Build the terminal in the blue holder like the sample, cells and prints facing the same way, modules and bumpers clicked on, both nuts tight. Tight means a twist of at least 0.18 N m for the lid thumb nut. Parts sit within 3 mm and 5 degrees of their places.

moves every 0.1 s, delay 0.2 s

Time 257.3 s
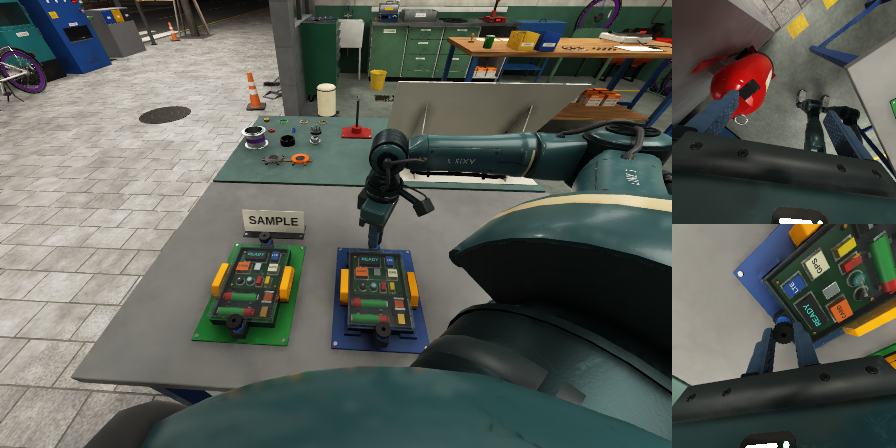C544 R524609347501600499454500411025e596546326 L359565248500600500581500558110e386507178 E463544

R500503501
R500504501
hold
hold
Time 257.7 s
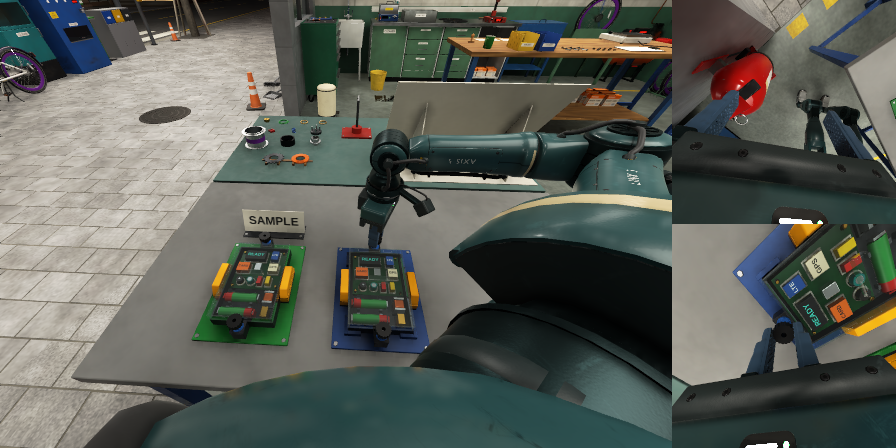C544 R524609347500600499454500411025e596546326 L359565248500600500581500558110e386507178 E463544

hold
hold
hold
hold
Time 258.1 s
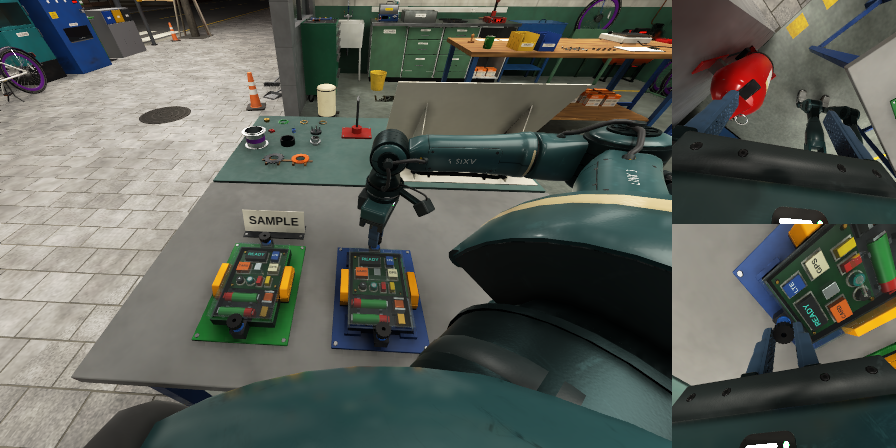C544 R524609347500600499454500411025e596546326 L359565248500600500581500558110e386507178 E463544

R500502501
R501500502
R500500502
R498500502
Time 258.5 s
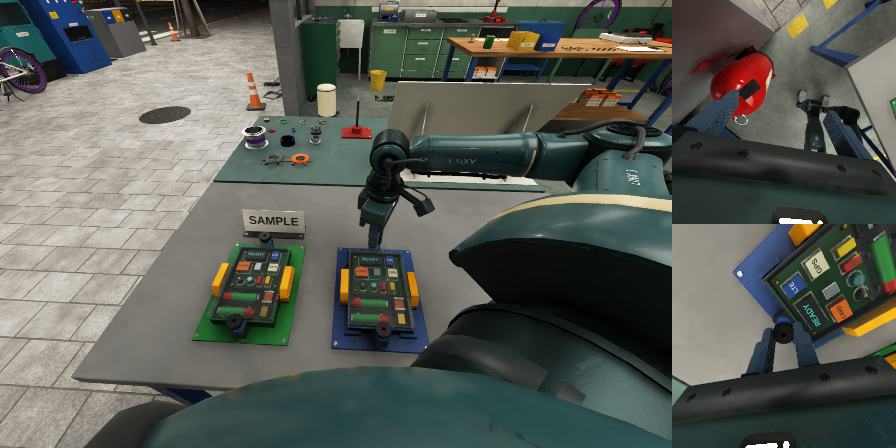C544 R524609347500600499454499411025e596546326 L359565248500600500581500558110e386507178 E463544

R498501500
R498501499
R499501499
R501501499
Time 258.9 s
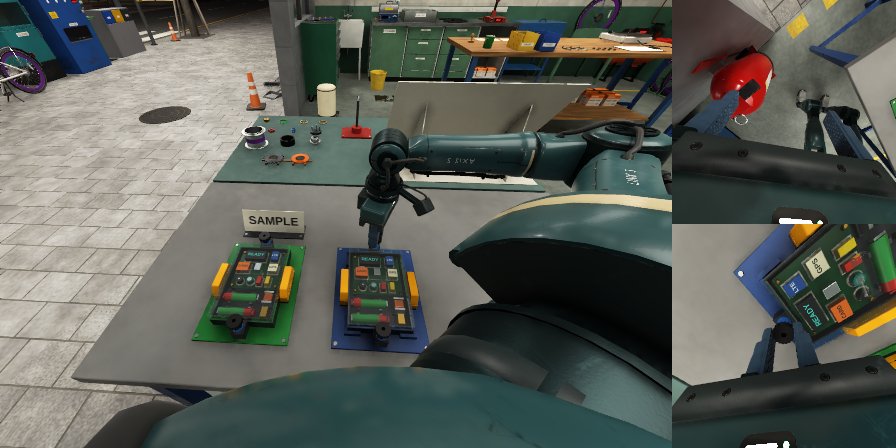C544 R524609347501600499454500411025e596546326 L359565248500600500581500558110e386507178 E463544

R501501500
R501502502
R500502502
R499502500
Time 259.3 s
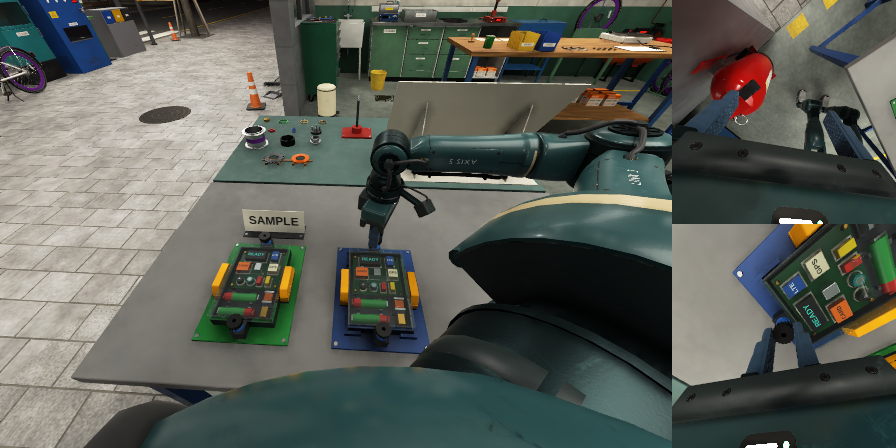C544 R524609346500600499454500411025e596546326 L359565248500600500581500558110e386507178 E463544

R499502500
hold
hold
R499502500
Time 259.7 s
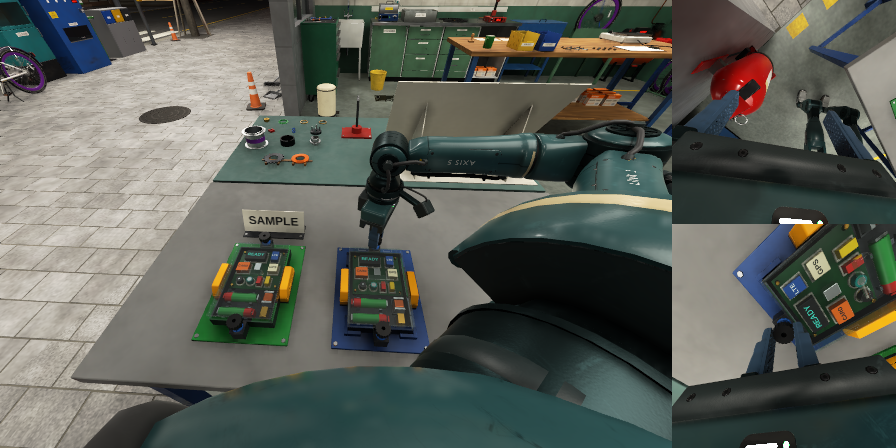C544 R524610347500600499454500411025e596546326 L359565248500600500581500558110e386507178 E463544

R499502500500504500500
R499503500500525500500
R499503500500547500500
R499503500500558500500e499498502
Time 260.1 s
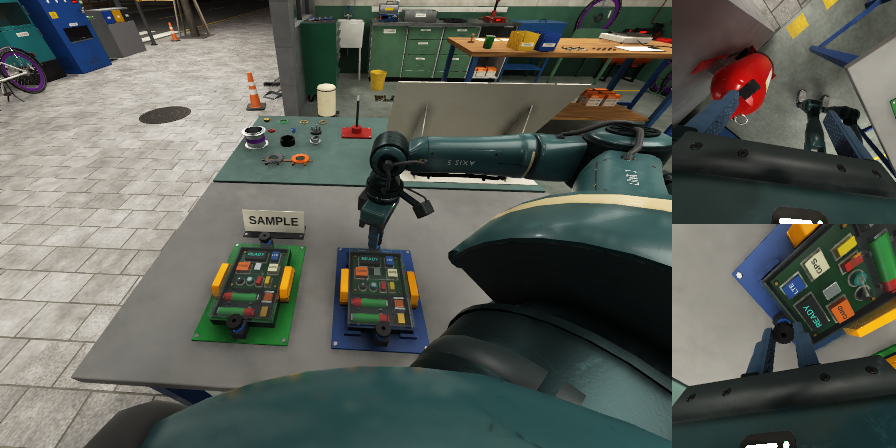C544 R524610347501600499448500414025e596546326 L359565248500600500581500558110e386507178 E463544

R499503500500561500500
R499503500500561500500
R499503500500561500500
R499503500500561500500
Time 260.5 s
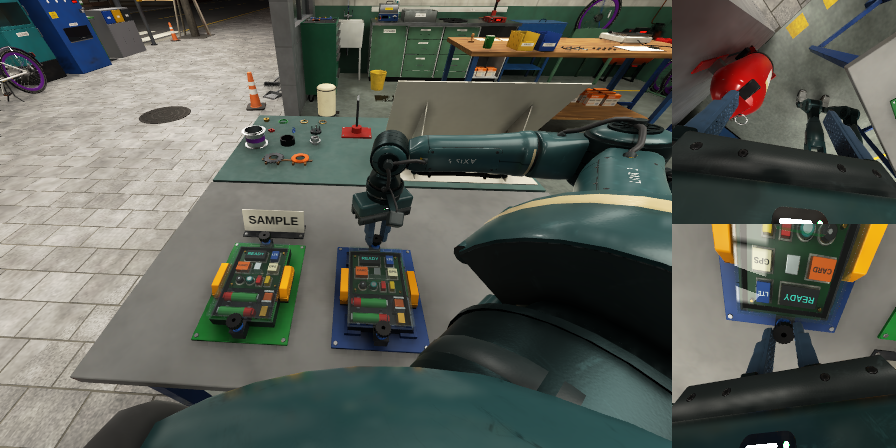C544 R524609347500600499402500481025e596545326 L359565248500600500581500558110e386507178 E463544

R499503500500561500500
R499503500500562500500
R499503500500561500500
R499503500500561500500
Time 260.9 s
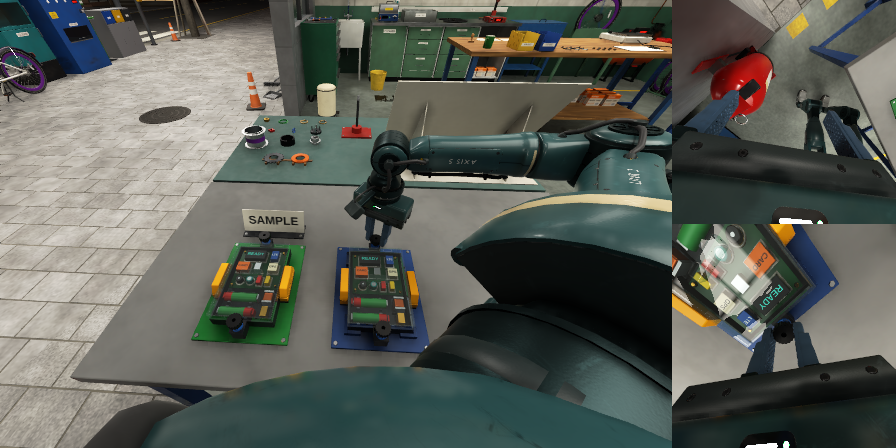C544 R524609347500600499423501564025e596545326 L359565248500600500581500558110e386507178 E463544

R499503499500560500500
R499503499500561500500
R499503499500561500500e499497502
R499503500500561500500
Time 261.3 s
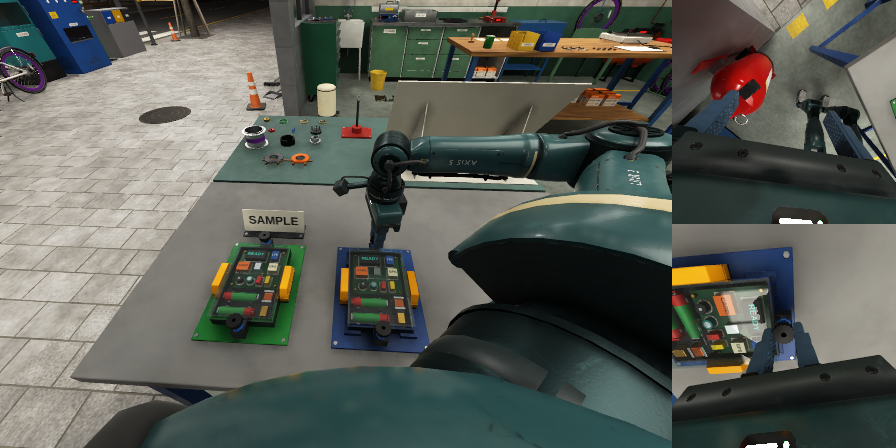C544 R525609347500600500502500600025e596546326 L359565248500600500581500558110e386507178 E463544

R498503500500561500500
R498503500500561500500
R498503500500561500500
R498503500500561500500
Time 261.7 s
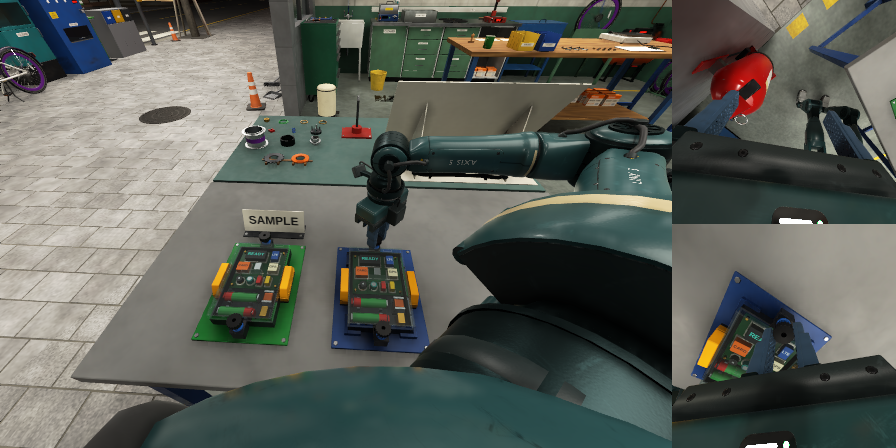C544 R524609347501600500579500561025e596545326 L359565248500600500581500558110e386507178 E463544

R498503500500560500500
R498503500500560500500
R498503500500561500500
R498503500500561500500
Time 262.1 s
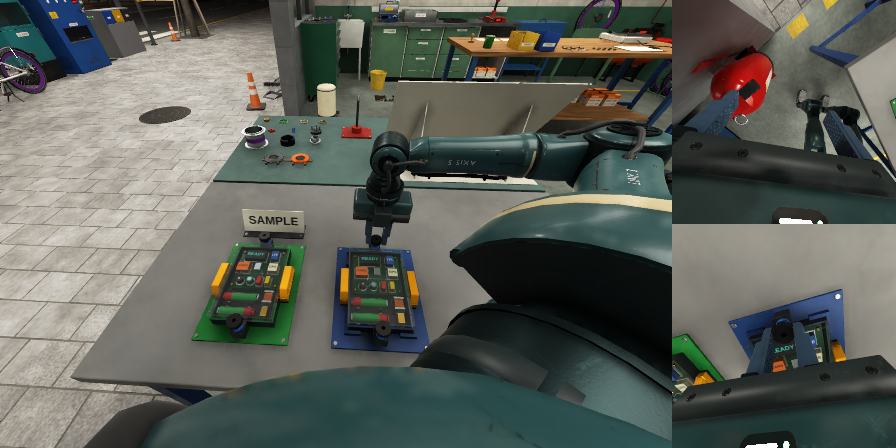C544 R524610346501600499597499478025e596546326 L359565248500600500581500558110e386507178 E463544

R498503500500561500500
R499503500500561500500
R499503500500557500500
R499503500500536500500
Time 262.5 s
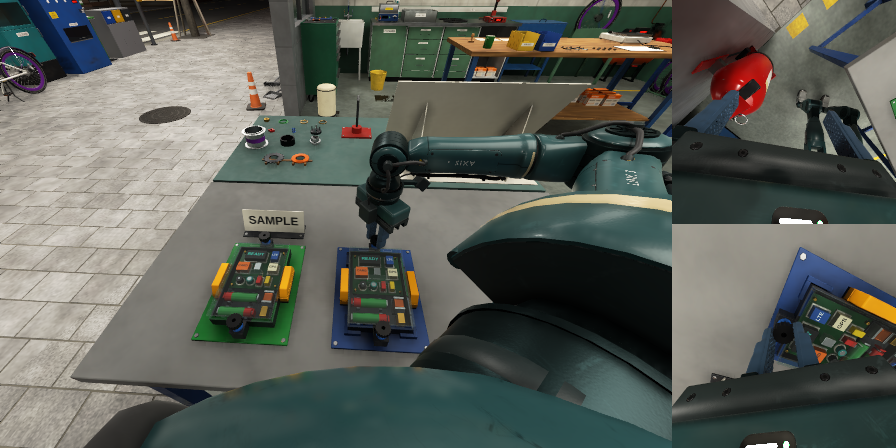C544 R524610347501600499544499410025e596546326 L359565248500600500581500558110e386507178 E463544

R499503500500514500500
R499503500500503500500
hold
hold
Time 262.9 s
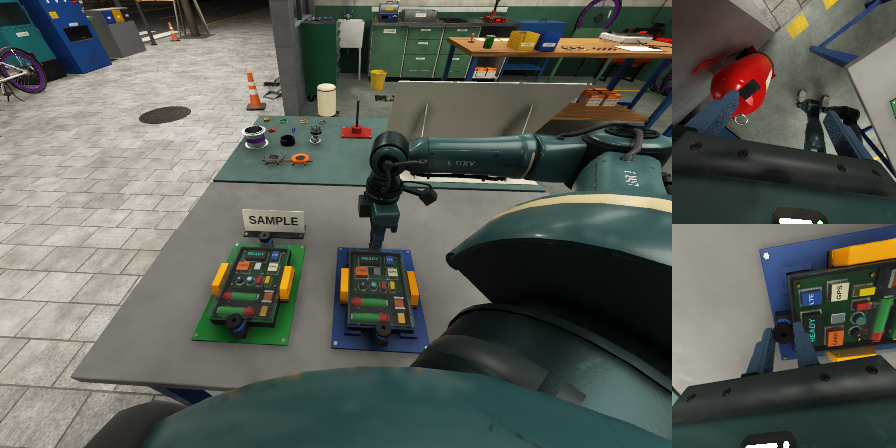C544 R524610347501600499502499400025e596546326 L359565248500600500581500558110e386507178 E463544

hold
R499503500500500500510
R499503500500500500508
hold
